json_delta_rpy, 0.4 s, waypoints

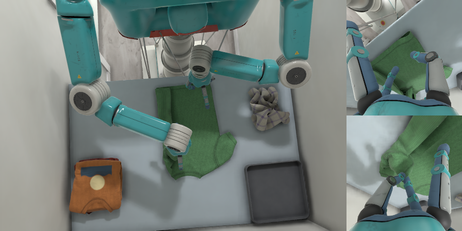R 476 -51 897, 11 2 -99, 0 100 2, 0, tips 0 -6 126, 83 0 119, 0 4 127, -75 0 122. L 247 56 869, 17 6 -98, -18 98 3, 38, tips 0 26 123, 96 0 108, 0 -26 123, -96 0 108. Base. Camera 493 -74 1932, -13 1 -99, 10 99 0

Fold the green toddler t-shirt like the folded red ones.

{"right": {"position": {"x": 2.6, "y": 32.0, "z": -33.7}, "rotation": {"roll": 0.5, "pitch": -3.1, "yaw": -0.4}, "thumb": {"thumb_x": 0.0, "thumb_y": 37.9, "thumb_z": -35.5}, "index": {"index_x": 2.5, "index_y": 0.0, "index_z": -2.1}, "middle": {"middle_x": 0.0, "middle_y": -51.9, "middle_z": -59.0}, "ring": {"ring_x": 0.4, "ring_y": 0.0, "ring_z": 0.2}}, "left": {"position": {"x": -0.2, "y": -0.1, "z": 0.0}, "thumb": {"thumb_x": 0.0, "thumb_y": 0.3, "thumb_z": 0.0}, "index": {"index_x": 0.4, "index_y": 0.0, "index_z": -0.1}, "middle": {"middle_x": 0.0, "middle_y": -0.4, "middle_z": 0.0}, "ring": {"ring_x": 0.7, "ring_y": 0.0, "ring_z": 0.6}}, "base": {"forward": 0.1, "left": 0.0, "turn_left": 0.0}}
